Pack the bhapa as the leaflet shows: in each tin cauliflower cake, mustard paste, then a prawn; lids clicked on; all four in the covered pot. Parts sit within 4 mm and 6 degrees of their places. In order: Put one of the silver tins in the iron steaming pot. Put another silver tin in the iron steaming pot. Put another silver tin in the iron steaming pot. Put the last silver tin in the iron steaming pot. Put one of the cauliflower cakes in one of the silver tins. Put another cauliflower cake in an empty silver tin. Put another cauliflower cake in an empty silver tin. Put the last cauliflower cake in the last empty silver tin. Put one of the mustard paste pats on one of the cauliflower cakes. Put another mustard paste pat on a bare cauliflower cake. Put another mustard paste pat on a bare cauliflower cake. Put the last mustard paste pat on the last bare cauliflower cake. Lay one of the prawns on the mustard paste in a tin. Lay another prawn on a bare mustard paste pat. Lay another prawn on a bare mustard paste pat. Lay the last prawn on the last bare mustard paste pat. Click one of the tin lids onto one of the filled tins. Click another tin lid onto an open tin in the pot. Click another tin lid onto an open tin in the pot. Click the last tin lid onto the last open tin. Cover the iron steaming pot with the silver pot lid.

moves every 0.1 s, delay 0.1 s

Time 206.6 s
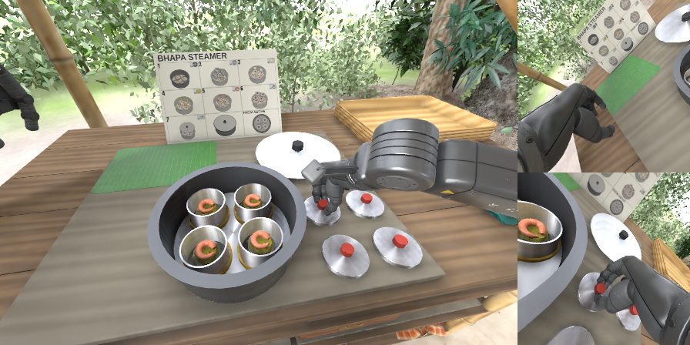C539 R535587322500600501484499599018t515527624i524563626m507556626r490540566l479539559e613549269 L409537313500600500494500400023t515479625i515426625m506457574r490460566l479461559e368536241

Rt501516496i499492498m499494497r500500497l500500498
Rt501519495i499491497m499491496r500500497l501500497
Rt501514496i499492497m500494497r500500497
Rt501514496i498491497r500500497l501500497
Rr500500497
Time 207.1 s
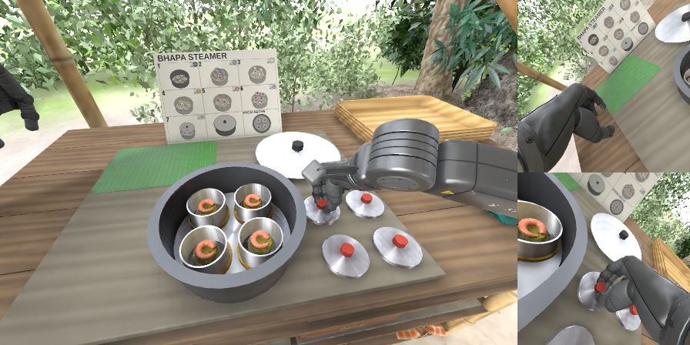C539 R535587322500600500484500599012t515531624i524561625m506554624r490540562l480539556e613549269 L409537313500600500494500400023t515479625i515426625m506457574r490460566l479461559e368536241

Rr500500497l500500498
Rm500495498r500500497l500500498
R501497499
R501485499
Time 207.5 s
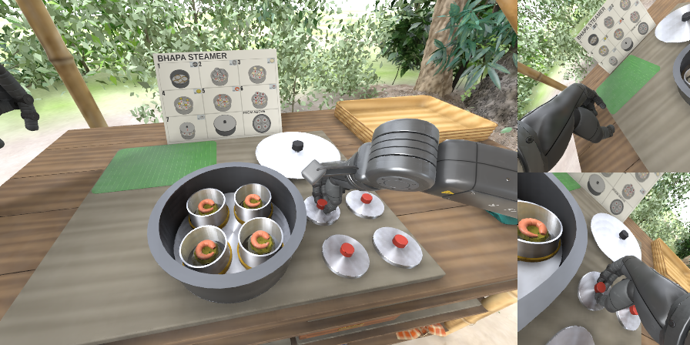C539 R535587322500600500484500599012t515531624i523561625m506554624r491540559l479539554e613549269 L409537313500600500494500400023t515479625i515426625m506457574r490460566l479461559e368536241

R501471499r499501498l500501499
R500459499
R500454499
R499452499t501515496i499490497r500502499l500501499
